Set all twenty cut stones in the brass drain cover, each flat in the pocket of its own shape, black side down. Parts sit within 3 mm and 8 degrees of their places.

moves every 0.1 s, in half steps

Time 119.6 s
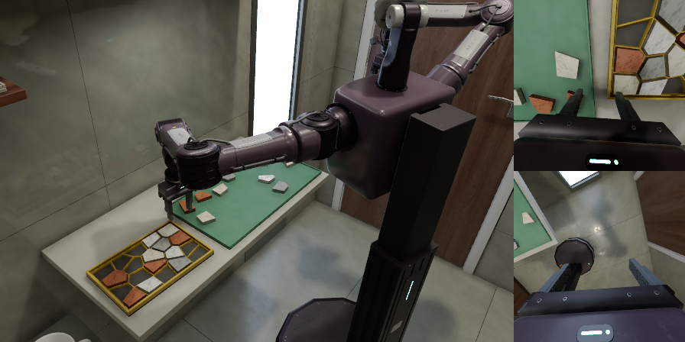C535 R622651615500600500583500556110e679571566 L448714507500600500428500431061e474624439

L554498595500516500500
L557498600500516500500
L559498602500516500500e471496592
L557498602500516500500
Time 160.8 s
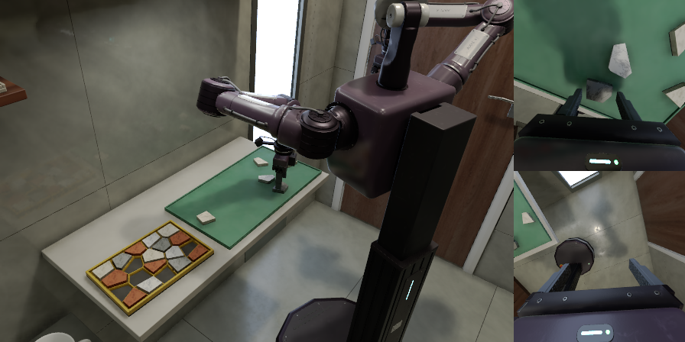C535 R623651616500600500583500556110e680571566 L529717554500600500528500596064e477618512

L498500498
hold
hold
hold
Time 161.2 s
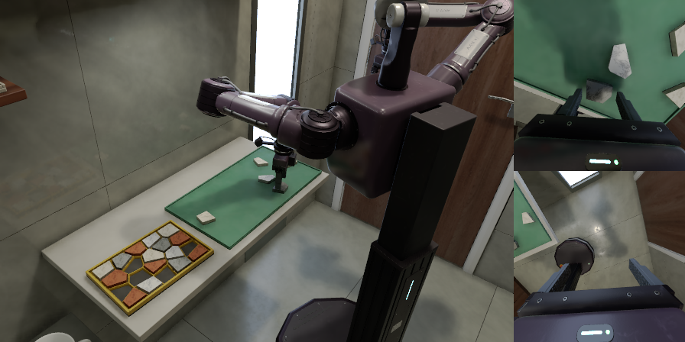C535 R623651616500600500583500556110e680571566 L529717554500600500528500596064e477618512

L499510496
L497520495
L496518497
L498510500
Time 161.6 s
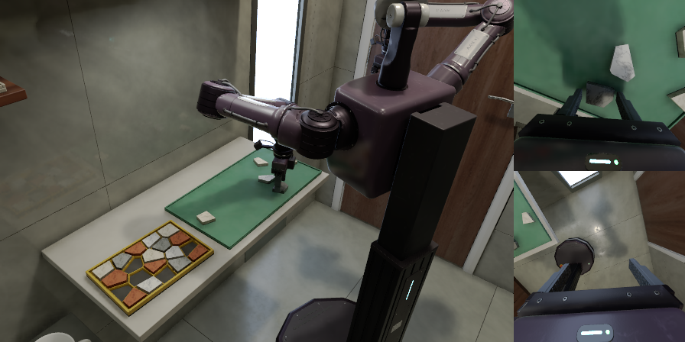C535 R623651616500600500583500556110e680571566 L529721554500600500528500596064e477620512

L500504498
hold
hold
L500500498500498500480
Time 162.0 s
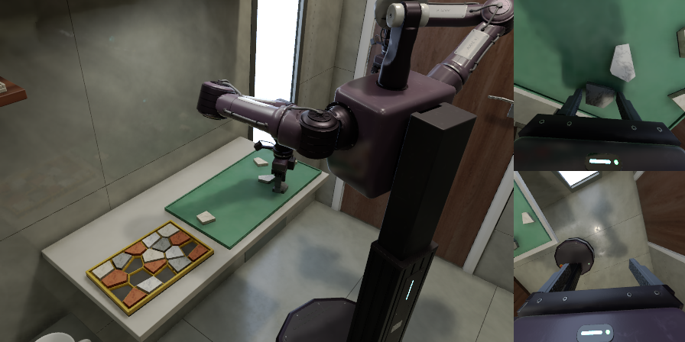C535 R623651615500600500583500556110e680571566 L529721554500600500528500596064e477620512

hold
hold
hold
hold
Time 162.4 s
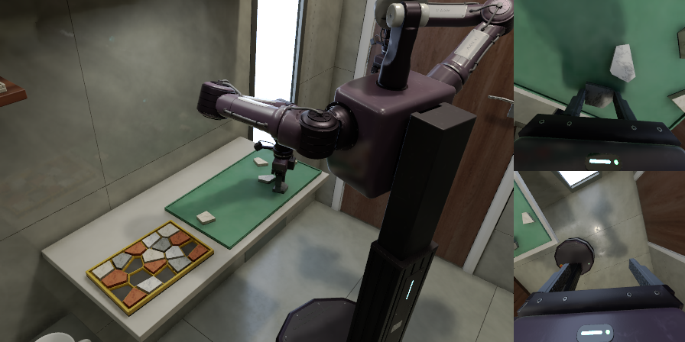C535 R623651616500600500583500556110e680571566 L529721554500600500527500596052e477620512

hold
hold
hold
L500486498
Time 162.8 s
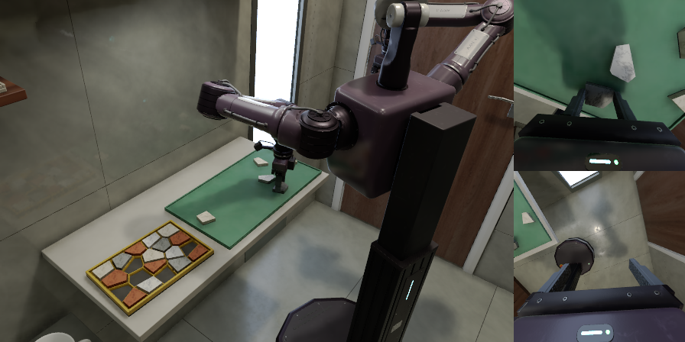C535 R623651616500600500583500556110e680571566 L529721554500600500528500596052e477620512

L499472496
L490468488500494500500
L480472476500484500500e483482469
L467478459500472500500e476482451
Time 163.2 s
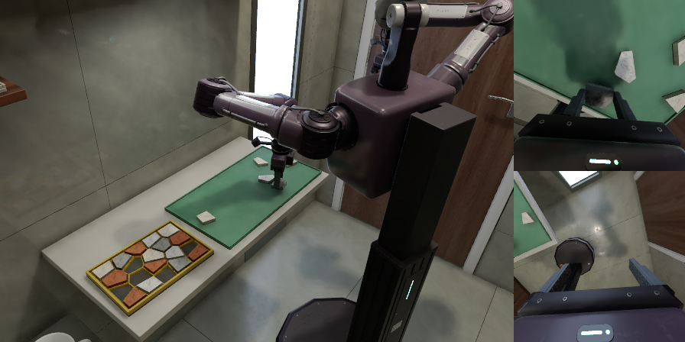C535 R623651616500600500583500556110e680571566 L526715551500600500519500598052e475617508

L451484444500462500500
L435490429500452500500
L425494417500444500500
L419496410500438500500
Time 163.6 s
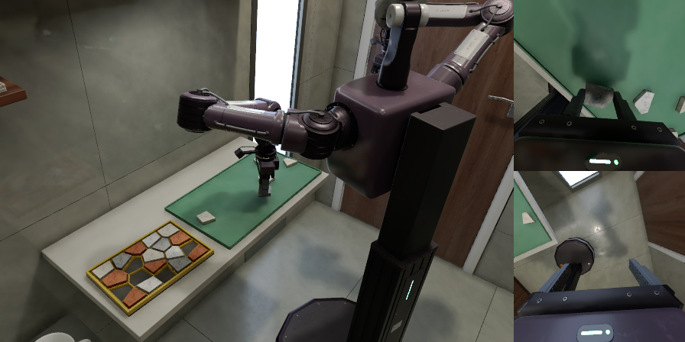C535 R623651615500600500583500557110e680571566 L511713535500600500481500598052e467616487

L417498408500434500500
L415500406500432500500
L415500406500432500500
L415498406498432500500
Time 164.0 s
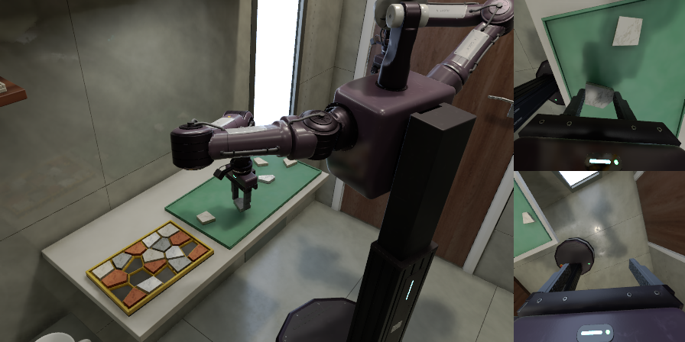C535 R622651615500600500583500556110e680571566 L492713514501600501434500576052e469621452

L415498406498432502500
L415500408500432502500
L415500408500434500500
L415500406500432500500
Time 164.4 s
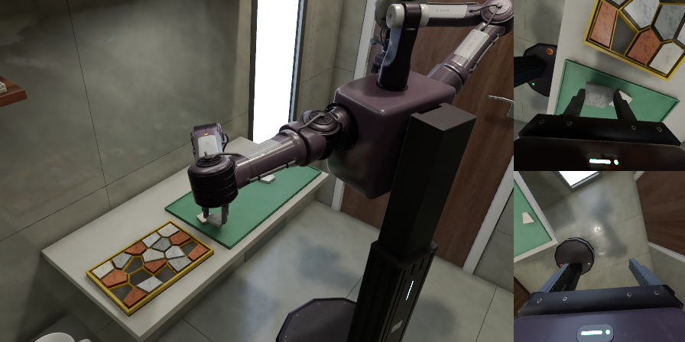C535 R622651615500600500583500556110e680571566 L473713494501600501406500533052e482626426

L417498408500432500500e548488446
Re499498504 L415498406498432500500e537466464
Re499502504 L415498408498434502500e527462476
L415500409500434502500e522476482
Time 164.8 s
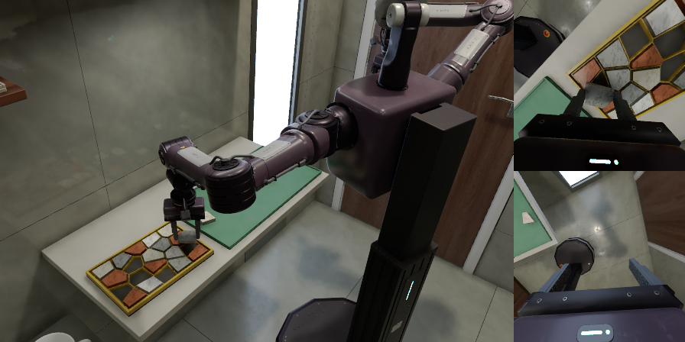C535 R622651615500600500583500556110e680571567 L454713474500600500402501482052e492621416

L415500408500434502500
L421504411500436502500e502486500
L425506417500440502500
L436508427498448500500
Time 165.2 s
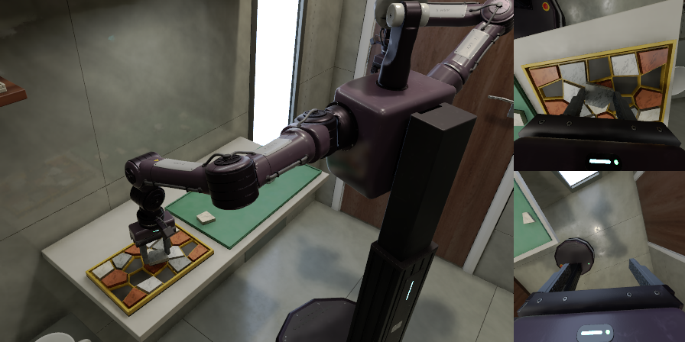C535 R622650615500600500583500556110e680571567 L436715455500600500421500439052e493618415

L447508442500456500500
L461506456500466502500
L473504467500476502500
L485502481500486502500
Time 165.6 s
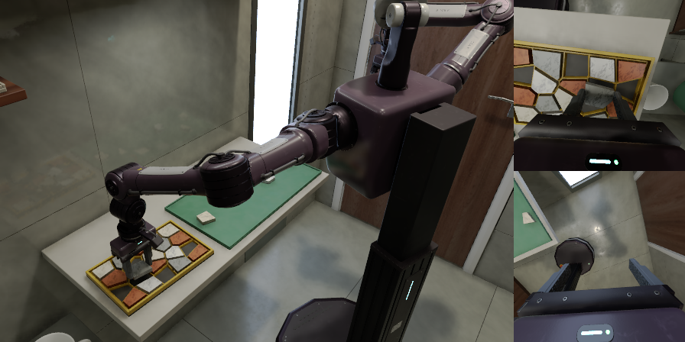C535 R622650615500600500583500556110e680571567 L428716446500600500438500422052e490619418

L496500491
L501500496498498500500
hold
L502498500500500500500
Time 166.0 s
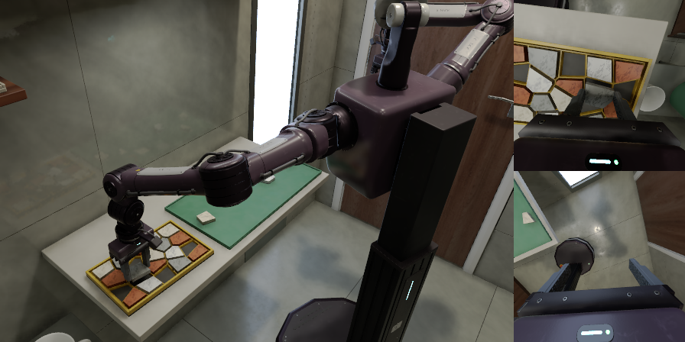C535 R622651615500600500583500556110e680571567 L427717445500600500439500421052e490619418

hold
hold
hold
L504496501
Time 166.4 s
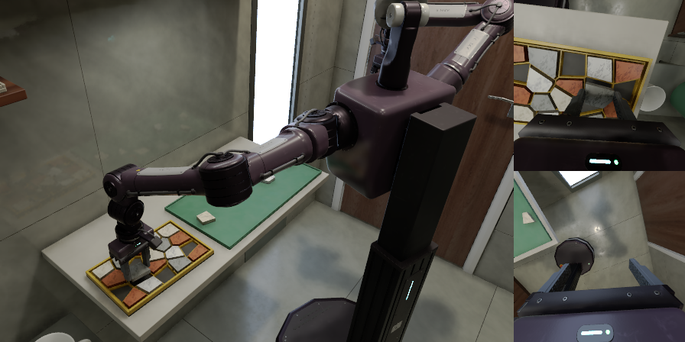C535 R622650615500600500583500556110e680571567 L427717445500600500439500421052e490619418

L506496501
L506496501
hold
hold
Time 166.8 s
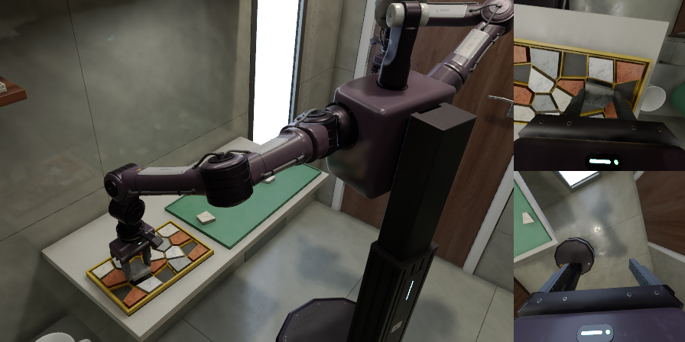C535 R622650615500600500583500556110e680571567 L428717446500600500439500421052e490619418

L502506498
L502516498
L504516499
L502512500
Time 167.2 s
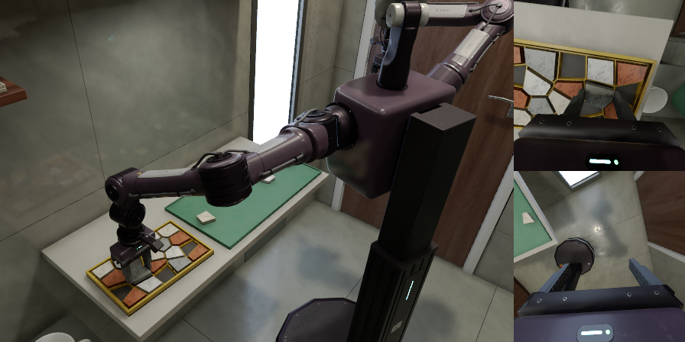C535 R622650615500600500583500556110e680571567 L428720445500600500439500421052e489619419

L502506500
L502502500500500500510
L502500500500500500509
hold
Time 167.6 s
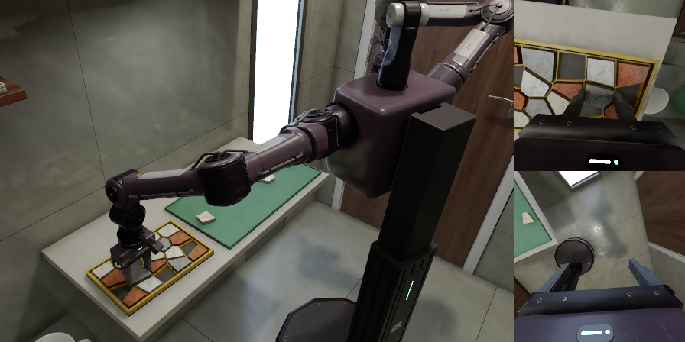C535 R622651615500600500583500556110e680571567 L427721445500600500439500421052e489619419

hold
hold
hold
hold
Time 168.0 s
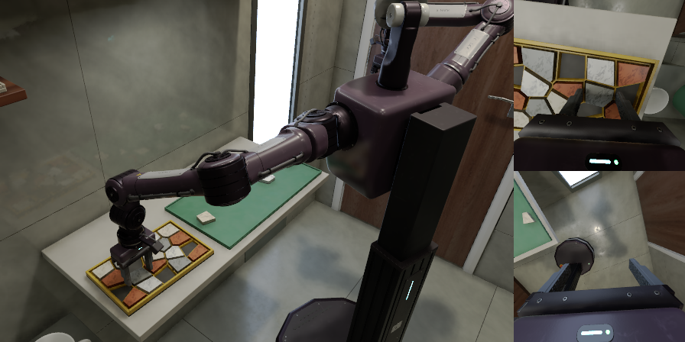C535 R622650615500600500583500556110e680571567 L427721445500600500439500421061e489619419

hold
L504484501
L504472501500502500495
L509472508500508500500
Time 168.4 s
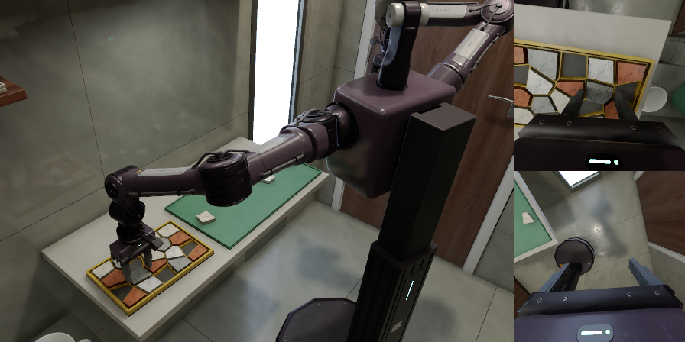C535 R622650615500600500583500556110e680571567 L428717446500600500438500422056e489619418

L515480519500516500500
L524486535500530500500
L532488548500544500500e505504495
L544492563500556500500
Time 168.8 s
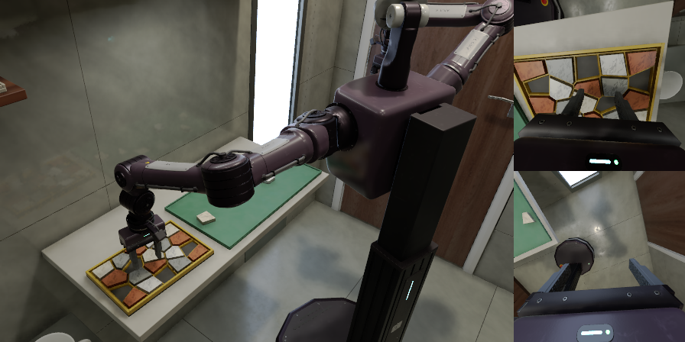C535 R622651615500600500583500556110e680571567 L433715455500600500419500441056e491618417

L549494576502564500500
L554496583502572500500
L555498587500576500500
L557498588500576500500
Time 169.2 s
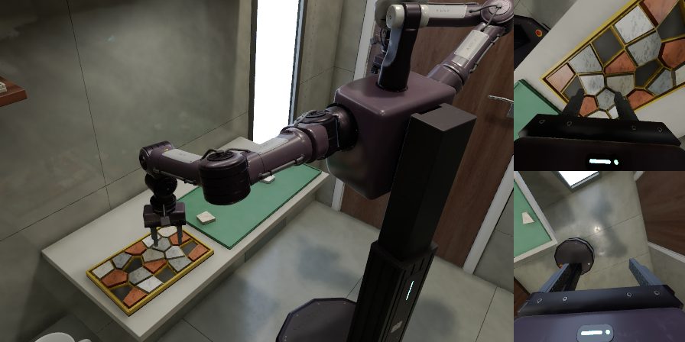C535 R622650615500600500583500556110e680571567 L445714473500600500400500493056e489618419

L557498588500576500500
L558500586500576500500
L556502585500576500500
L554504583500574500500
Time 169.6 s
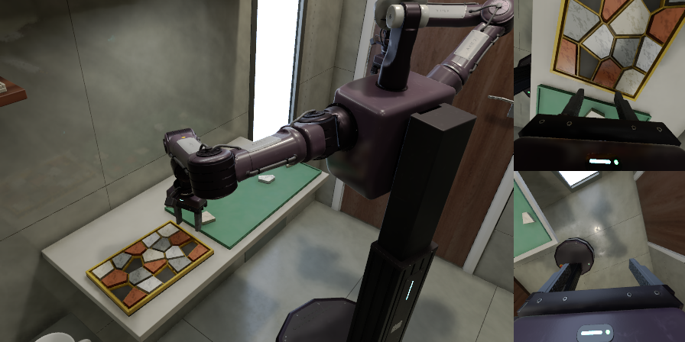C535 R622651615500600500583500556110e680571567 L457715492500600500413500549056e482621426

L553504579500568498500
L547506567500560498500
L536506557502550500500
L527506541502536500500
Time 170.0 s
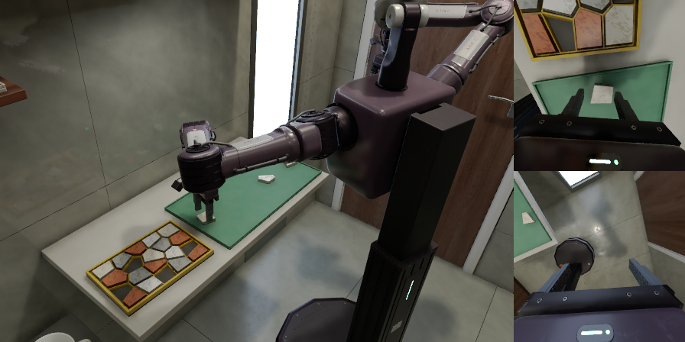C535 R622651615500600500583500556110e680572566 L466716507500600500441500581056e475625436

L521506528500524500500
L513504517500514500500
L507500507500508500500
hold
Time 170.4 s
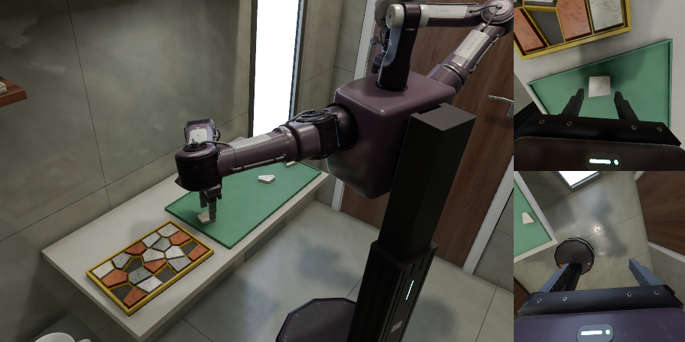C535 R622651615500600500583500556110e680572566 L468717510500600500450500586056e473627440

hold
hold
hold
L500500498
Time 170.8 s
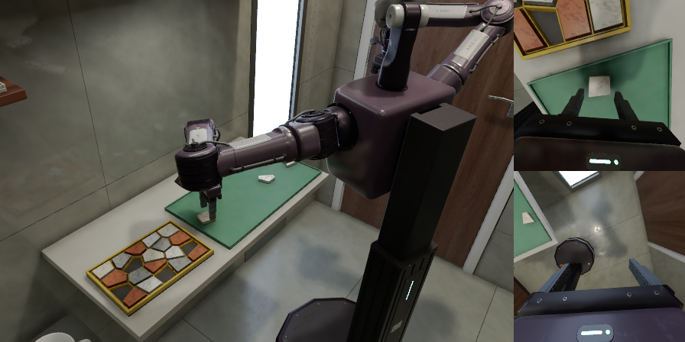C535 R622651615500600500583500556110e680572566 L468717510500600500450500586056e473627440

hold
L500500498
hold
hold
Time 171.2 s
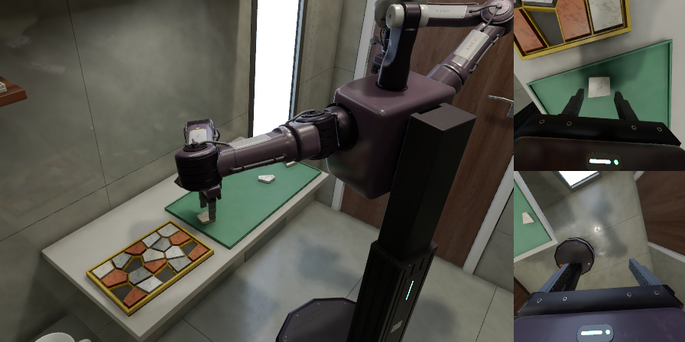C535 R622651615500600500583500556110e680572566 L468717510500600500450500586056e473627440

L500510498
L500520498
L502518498
L502510500
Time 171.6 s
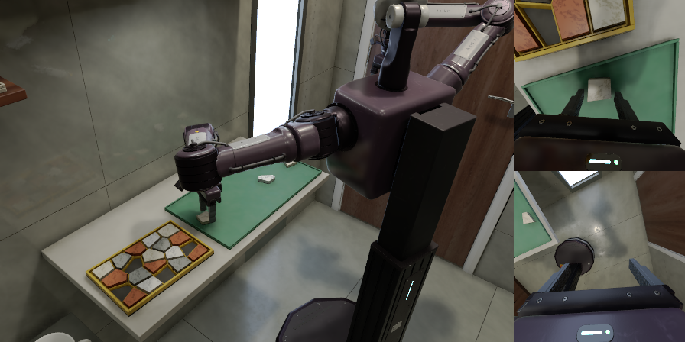C535 R622651615500600500583500556110e680572566 L468721510501600500450500586056e473627441

L502504500
hold
hold
L500498498500500500480
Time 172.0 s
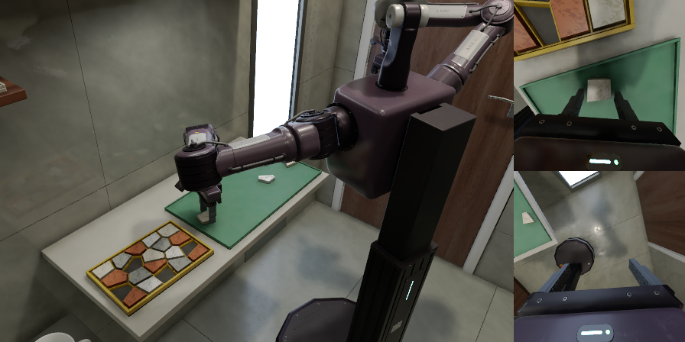C535 R622651615500600500583500556110e680572566 L468721510501600500450500586056e473627441

hold
hold
hold
hold
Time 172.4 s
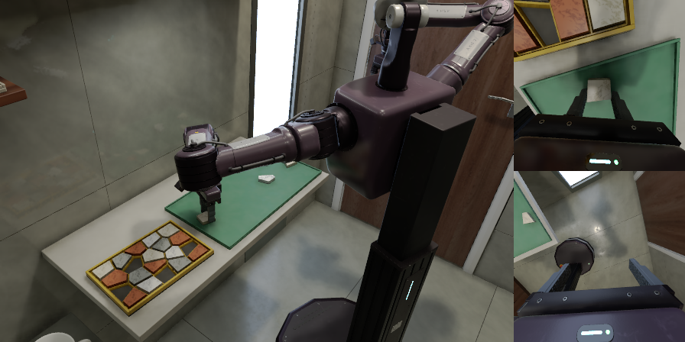C535 R622651615500600500583500556110e680572566 L468721510501600500450500586045e473627441

hold
hold
hold
L502486498
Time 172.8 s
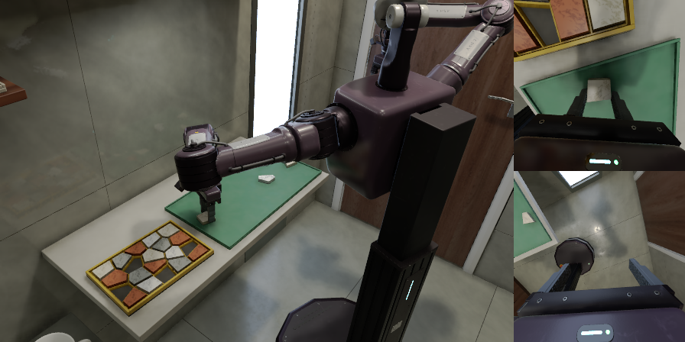C535 R622651615500600500583500556110e680572566 L468721510501600500450501586045e473627441

L500472498
L497468491502492500500
L495472481502484500500
L488478465500472502500
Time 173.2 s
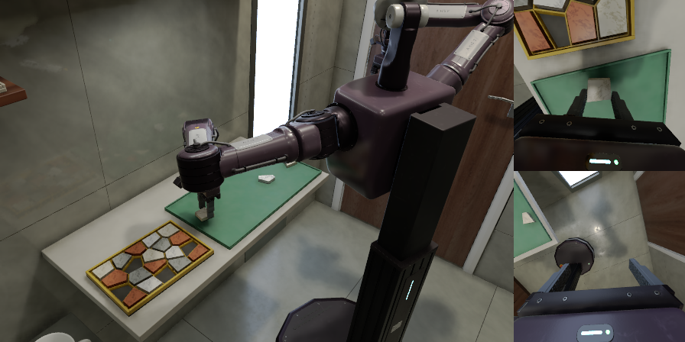C535 R622651615500600500583500556110e680572566 L467715507500600501442499582045e475625438

L482482452500462500500
L478490439500450500500
L472494430500440500500
L469496423500436500500e535486451
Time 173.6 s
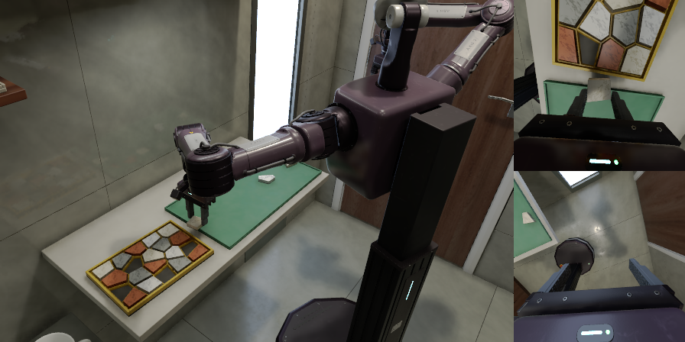C535 R622651615500600500583500556110e680572566 L461713493500600500415500552045e481621428

L468498419500432500500e539492454
L468498419500430500500
L468498417498430500500
L468500417498430500500
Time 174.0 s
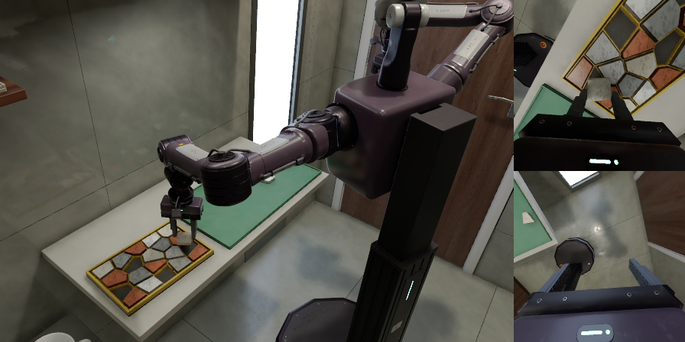C535 R622651615500600500583500556110e680571567 L453713475500600500400500501045e489618418

L468502417500430502500
L469504421500434502500
L470504428500438500500e521500484
L475506437500446500500e517506487
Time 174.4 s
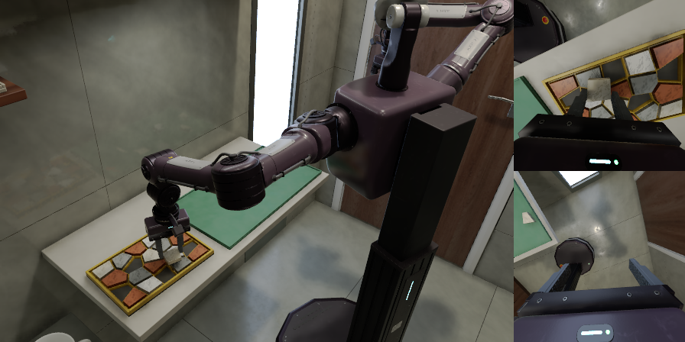C535 R622651615500600500583500556110e680571567 L446714459500600500412500453045e496617413

L479508445500456500500
L485508461500466502500
L491506472500476502500
L497502483500486500500
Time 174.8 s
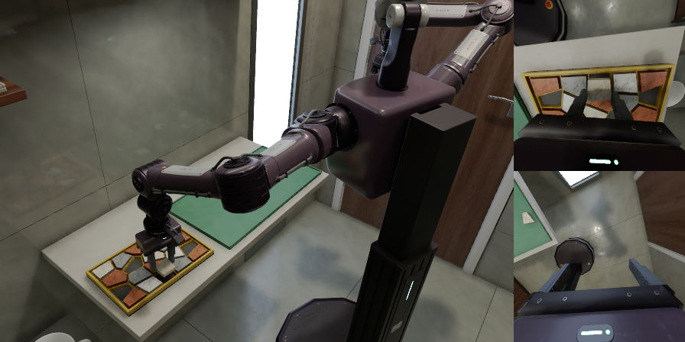C535 R622651615500600500583500556110e680571567 L443716451499600500425500434045e498617412

L499500492500494500500
hold
hold
L502498500500500500500
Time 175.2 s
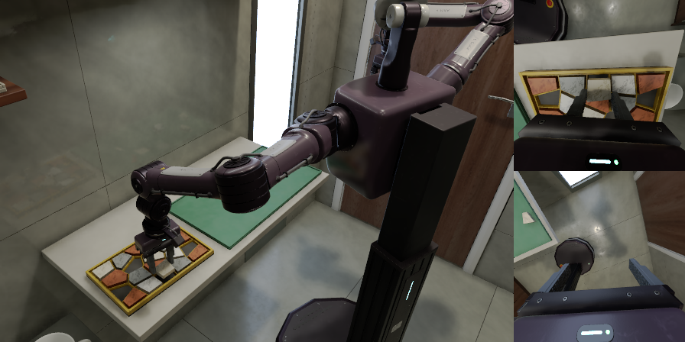C535 R622651615500600500583500556110e680571567 L442717450500600500426500433045e498617412

hold
hold
L504506499
L504516501
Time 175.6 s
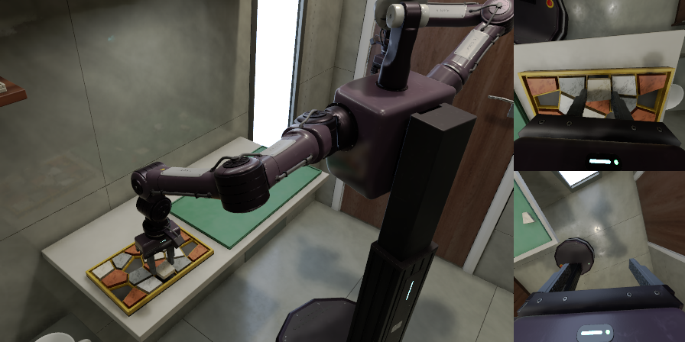C535 R622651615500600500583500556110e680571567 L443718450500600500426500433045e498617412

L502516500
L502512498
L502508500
L504504501500500500510
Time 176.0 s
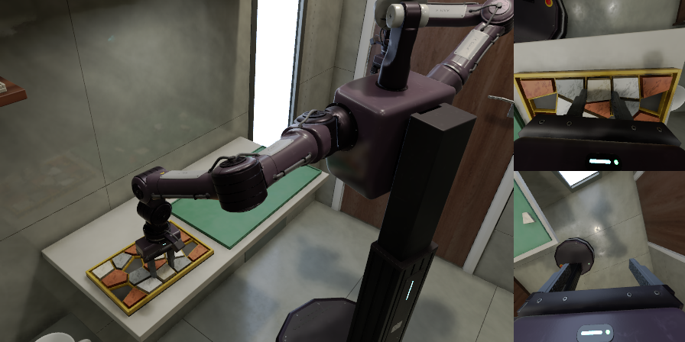C535 R622650615500600500583500556110e680571567 L442721450500600500426500433045e496617413

L504500501500500500509
hold
hold
L502498498
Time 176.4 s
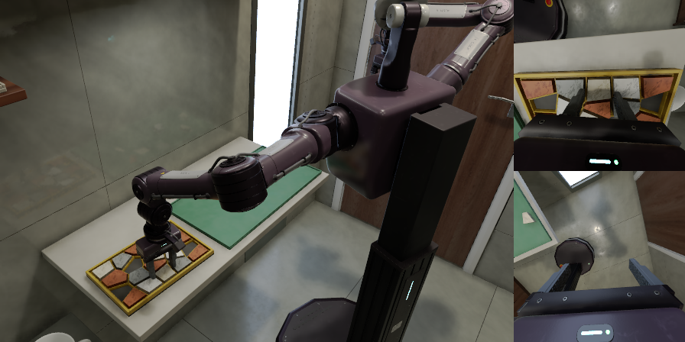C535 R622650615500600500583500556110e680571567 L443721450500600500426500433054e496617413

hold
hold
hold
L502484500
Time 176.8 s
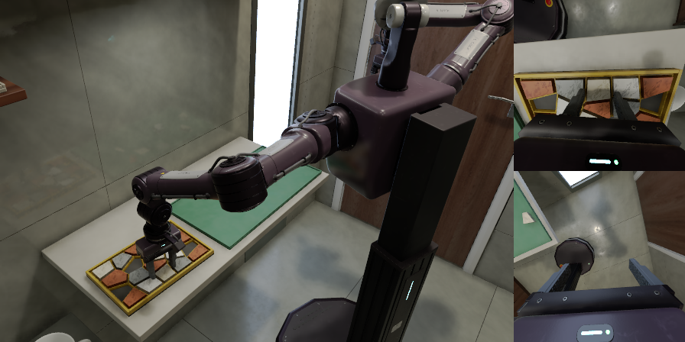C535 R622651615500600500583500556110e680571567 L443721450500600500426500433054e496617413

L504472503500500500495
L510472510500506500500
L518480524500514500500
L529484542500522500500
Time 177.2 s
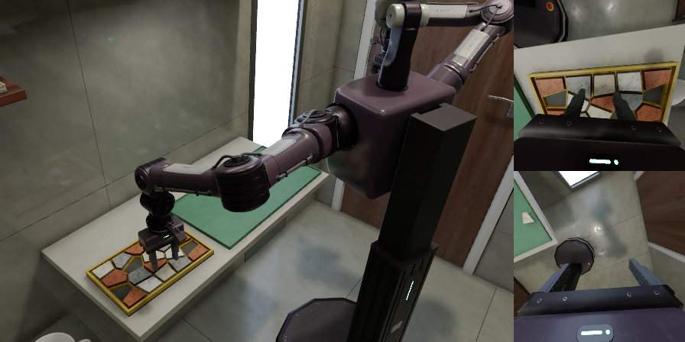C535 R622650615500600500583500556110e680571567 L445716454500600500421500438049e498616412

L540488560500532500500
L551492578500542500500e486508508
L561496592500550500500e474514518
L567498601500554500500
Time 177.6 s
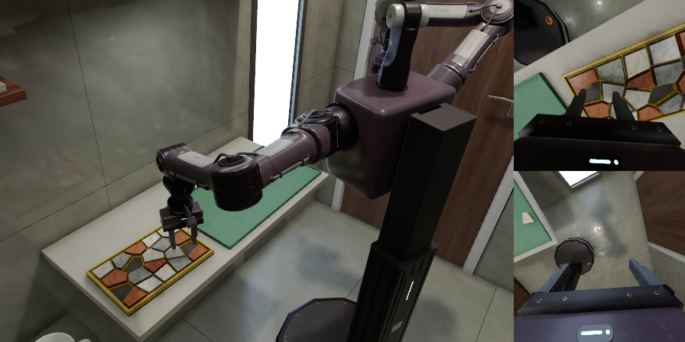C535 R622650615500600500583500556110e680571567 L457714472500600500405500468049e495618414

L571498604500556500500
L572498606500558500500
L572498606500560500500
L570498608500560500500
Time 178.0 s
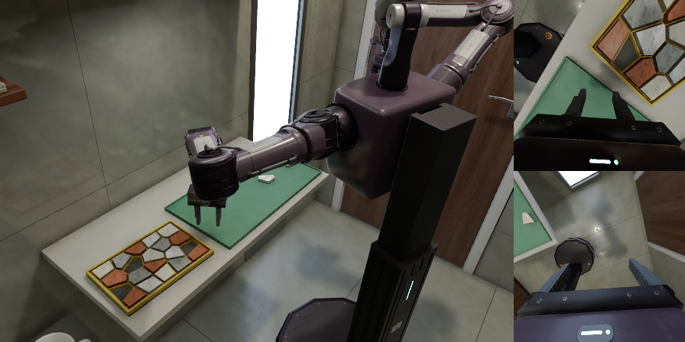C535 R622651615500600500583500556110e680571567 L472714496499600500401499512049e483621425

L570500606500558498500
L570500606500558498500
L570498606500558500500e446526618
L572498608502558500500e456516630
